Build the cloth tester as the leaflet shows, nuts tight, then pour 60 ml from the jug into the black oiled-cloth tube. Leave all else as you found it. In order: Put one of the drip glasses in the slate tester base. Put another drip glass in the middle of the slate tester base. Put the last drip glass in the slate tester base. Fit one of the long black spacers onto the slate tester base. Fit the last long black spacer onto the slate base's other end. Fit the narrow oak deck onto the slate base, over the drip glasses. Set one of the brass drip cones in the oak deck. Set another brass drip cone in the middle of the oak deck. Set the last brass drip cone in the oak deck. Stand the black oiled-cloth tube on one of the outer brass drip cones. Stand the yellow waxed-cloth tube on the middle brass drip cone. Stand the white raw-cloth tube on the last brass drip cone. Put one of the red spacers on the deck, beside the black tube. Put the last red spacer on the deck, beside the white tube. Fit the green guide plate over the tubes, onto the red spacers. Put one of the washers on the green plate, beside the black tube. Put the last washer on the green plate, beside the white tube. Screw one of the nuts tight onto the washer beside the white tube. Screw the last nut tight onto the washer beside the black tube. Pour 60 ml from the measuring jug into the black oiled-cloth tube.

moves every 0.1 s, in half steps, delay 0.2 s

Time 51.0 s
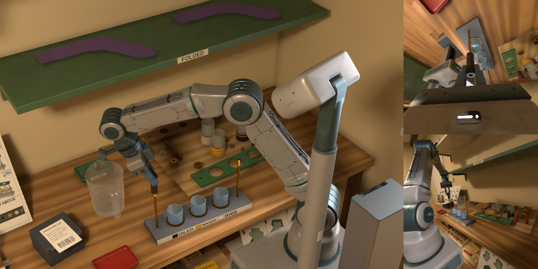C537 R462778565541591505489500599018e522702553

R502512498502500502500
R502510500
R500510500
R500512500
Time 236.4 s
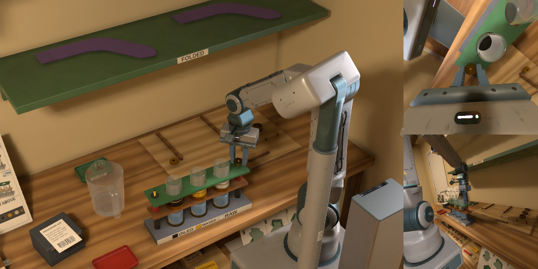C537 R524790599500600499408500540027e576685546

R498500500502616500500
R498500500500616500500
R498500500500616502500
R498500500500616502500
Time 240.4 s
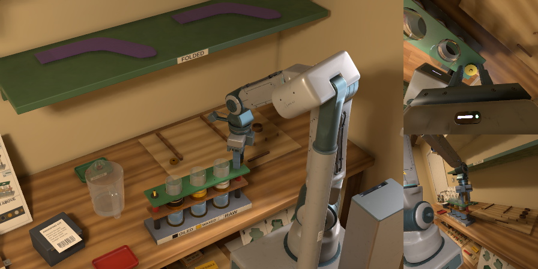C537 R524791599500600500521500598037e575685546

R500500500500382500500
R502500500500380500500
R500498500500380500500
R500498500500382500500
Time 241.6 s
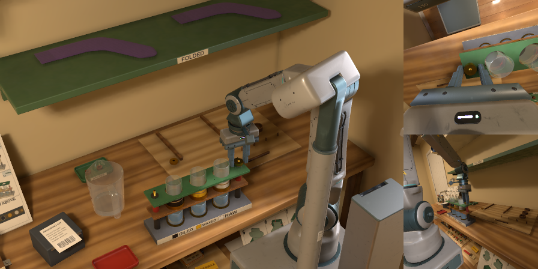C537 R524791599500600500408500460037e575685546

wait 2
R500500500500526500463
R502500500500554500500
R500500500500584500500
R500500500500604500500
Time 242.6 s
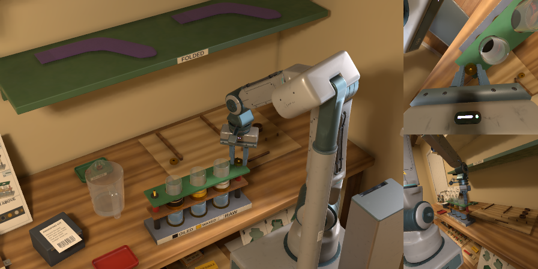C537 R524791599500600500408500540028e575685545

R500500500500620500500
R498500500500620500500
R498500500500618500500
R498500500500618500500
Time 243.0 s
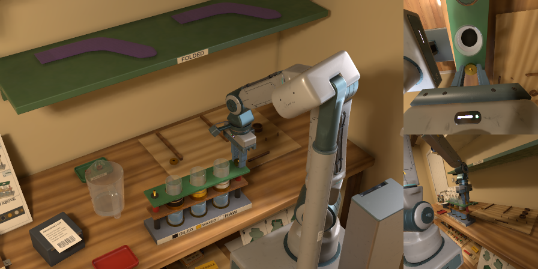C537 R524791599500600500457500590028e575685545

R500500500500618500500
R500500500500620500500
R500500500500620500500
R500500500500618500500
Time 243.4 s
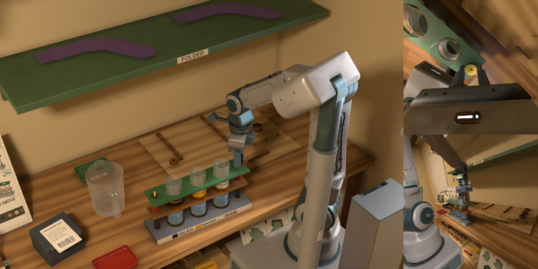C537 R524791599500600500537500593028e575685545

R500498500500618500500
R498498500500620500500
R498498500500622500500
R500500500500616500500
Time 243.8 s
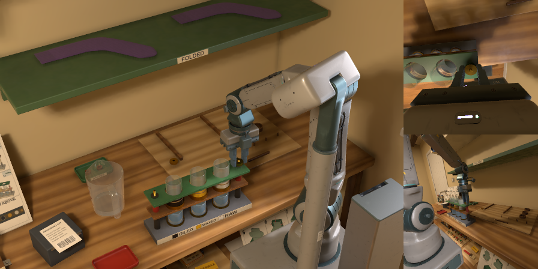C537 R524791599500600500593500537028e574685545

R500500500500588500500
R498500498500560500500
R500500500500484500500
hold
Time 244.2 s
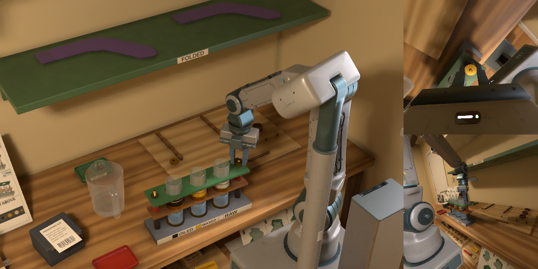C537 R524791599500600500593500464027e574685545

R500500502
hold
hold
R500500500500522500500
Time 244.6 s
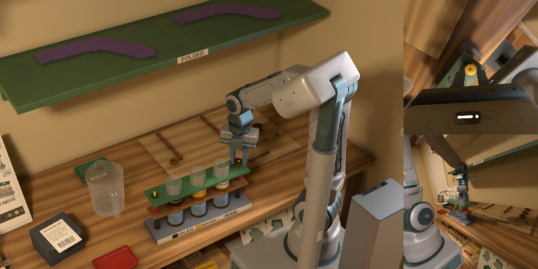C537 R524791599500600500595500470026e574685545

R500500500500548500500
R500500500500580500500
R500500500500596500500
R500500500500590500500
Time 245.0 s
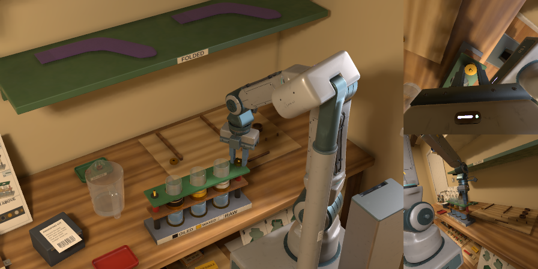C537 R524791599500600500588500452028e574685545

R500500500500570500500
R500500502500540500500
R500500502500516500500
hold
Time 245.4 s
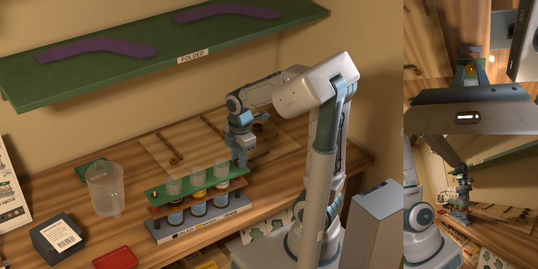C537 R524791599500600500549500413027e574685544

hold
R500500500500502500512
hold
R500500500500500500500
hold
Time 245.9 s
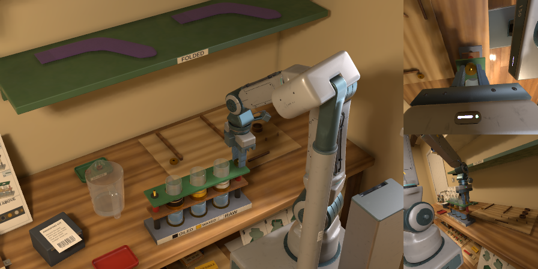C537 R524791599500600500546500411038e574685545

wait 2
R500480500
R496462503
R484454515500494500500
R466464530500486500500
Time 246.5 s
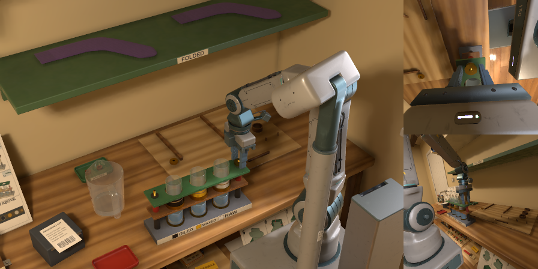C537 R524790599500600500547500412038e574685544

R443486550500474500500
R427508563500468500503
R420530570500466500500
R420544570500466500500
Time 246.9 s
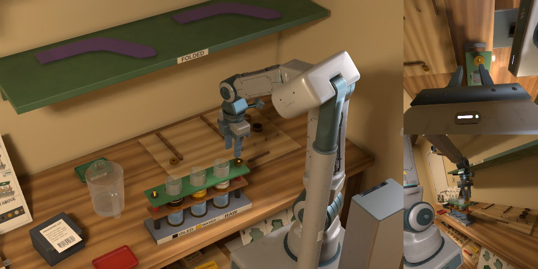C537 R516783606500600500557500418038e566686549

R424552567500466500500
R426556565500466502500
R426560565500468502500
R427562563502468502500
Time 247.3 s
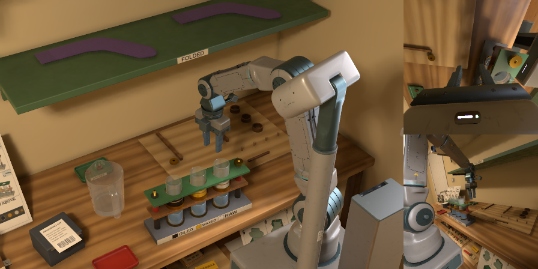C537 R503790618501600499573499432041e552690560

R428564565502468502500
R427562563500468502500
R428562565500470500500
R429562563500470500500
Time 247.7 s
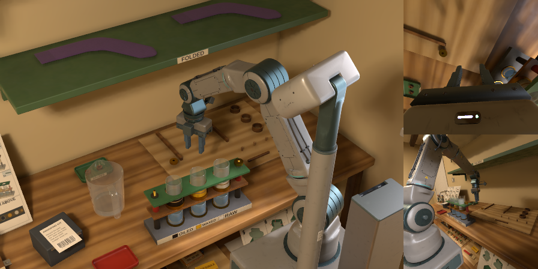C537 R488802631500600500587500450041e536700573

R440562553502474502500
R454560540502478502500
R472548525
R486534513500494500500
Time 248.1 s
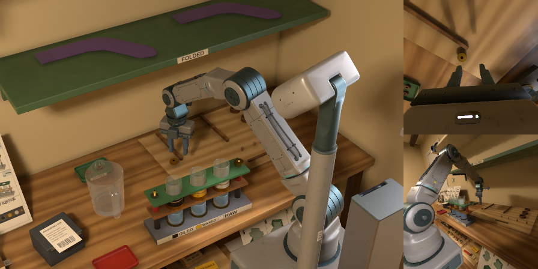C537 R473816644500600500595500470041e523717588

R495518505
hold
R500500500
hold
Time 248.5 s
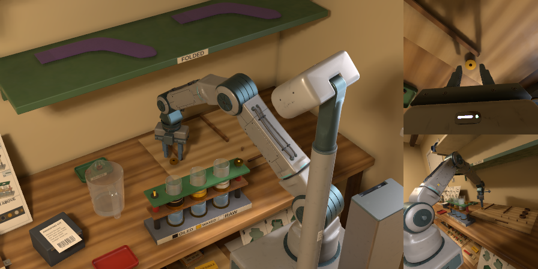C537 R470822647501600500597499474041e521721590

hold
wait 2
R502514500
R502530502
R502536502
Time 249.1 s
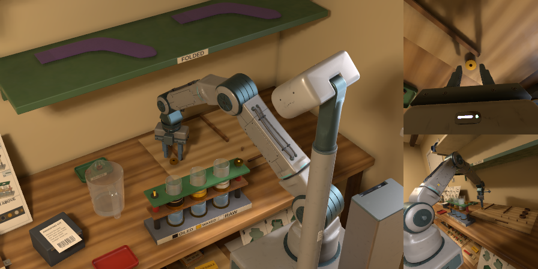C537 R470822647500600500597500474041e521720590

R500526500500500502500
R502512500
R502506500
hold
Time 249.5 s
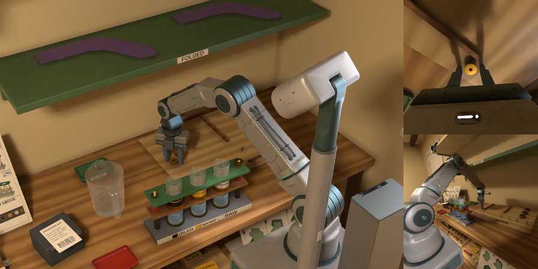C537 R470828647500600500597500474041e520723592

R500500500500500500480
hold
hold
hold
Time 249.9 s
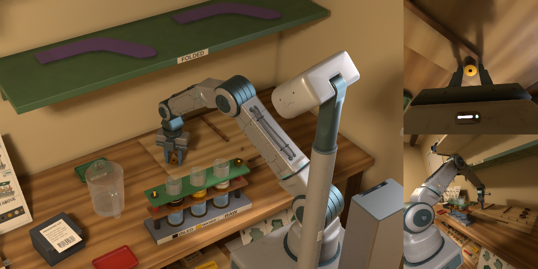C537 R470829647500600500597500474027e520723592

R500500500500500500492
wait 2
R500478500
R499454494
R496426474500502500500
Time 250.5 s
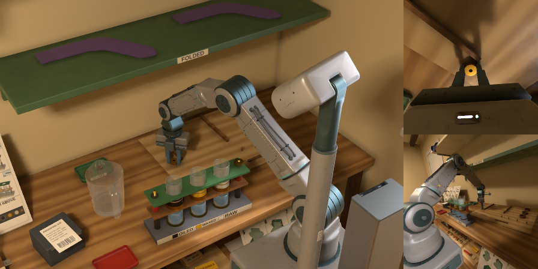C537 R470829647500600500597500474026e520723592

R496416450500504500500
R492414426500508500500
R491424410500508498500
R490430402500510498500
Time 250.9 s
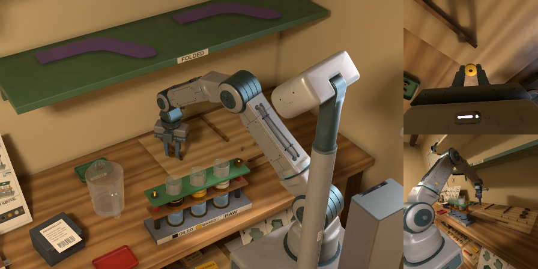C537 R470814641499600500596501473026e523716586

R491432400500510500500
R491432400500510500500
R491432400500508500500
R489434400498508498500
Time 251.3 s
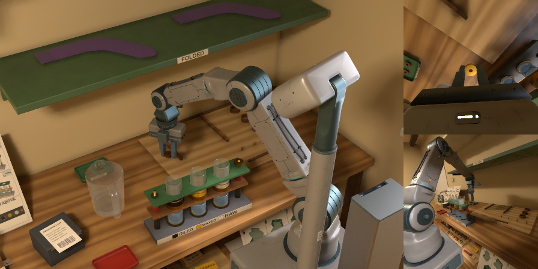C537 R468800621499600501594501466026e528704572

R489434400498510500500
R489436398498510500500
R490442394500510500500
R490454390500510498500
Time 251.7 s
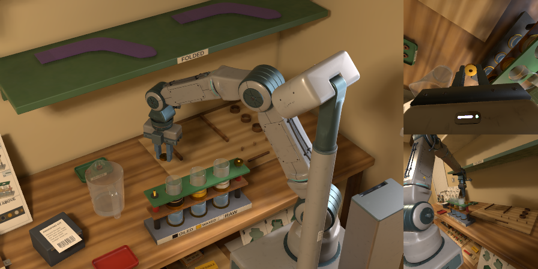C537 R466785598499600500591501459026e537695557

R490470390500510498500
R489492396500510500500
R491510408498508500500
R493522436498506500500
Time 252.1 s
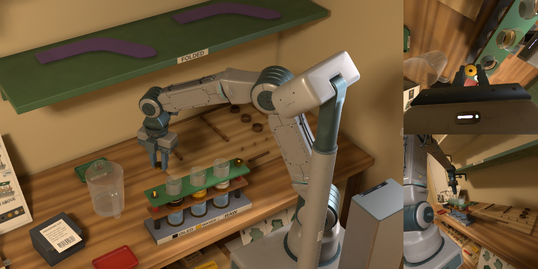C537 R463779577500600501588500453026e542691549

R496524466
R500516488500502500500
hold
R500500500
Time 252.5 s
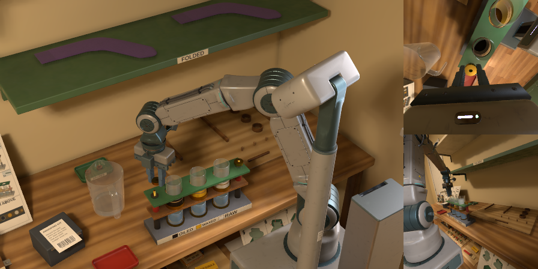C537 R463783568500600500587500450026e541691547

hold
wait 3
R498500498
R495500495
R495502493
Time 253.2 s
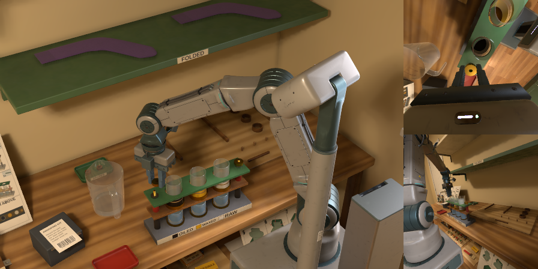C537 R463783568500600500587500450026e541691547

R494502491
R494502491
R492502491
R495504495
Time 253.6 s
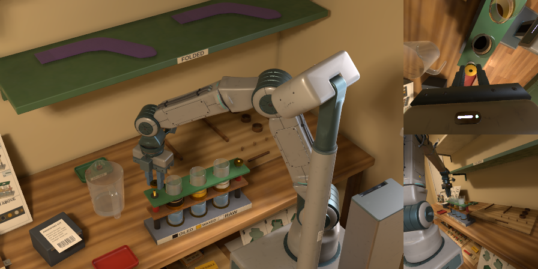C537 R462784566500600500587500450026e540692547

R497508496
R500510498
R500510498
R500510500
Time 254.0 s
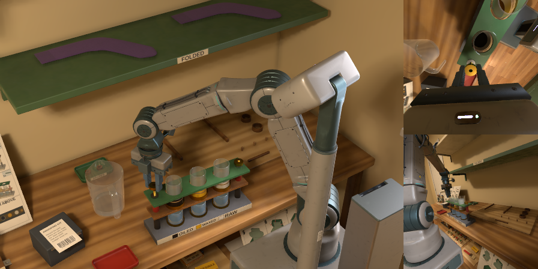C537 R461785565500600500587500450026e539692547

R500510500
R500510502
R500512500
R500498500
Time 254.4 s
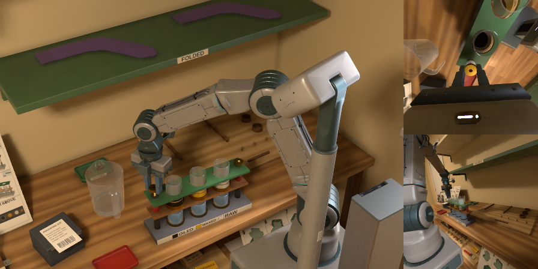C537 R461787565500600500587500450026e538692547

hold
hold
hold
hold
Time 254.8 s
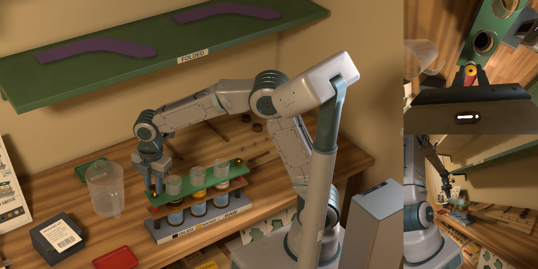C537 R461787565500600500587500450026e538693547

hold
R500490500
R500480502
R503478506
R508484513
R509492515
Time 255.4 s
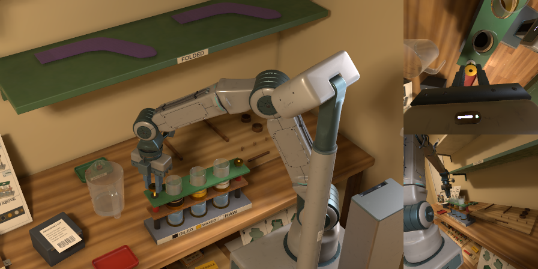C537 R460784565500600500587500450026e540692547

R509496515
R506498509
hold
hold
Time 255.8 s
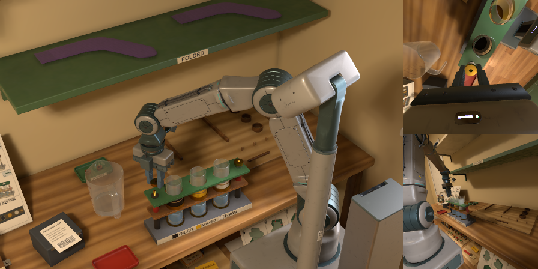C537 R462783567500600500587500450026e541692547

hold
R500500500
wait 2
R500500498
R497502494
R496502490
R496502490
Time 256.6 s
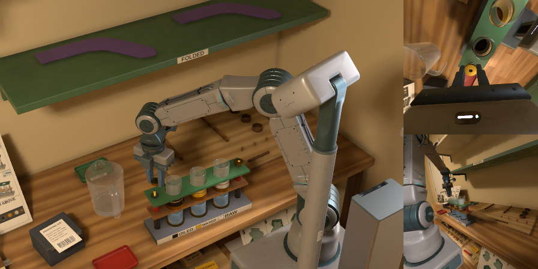C537 R462783568500600500587500450026e541692547

R496502490
R494504491
R495506493
R497508494
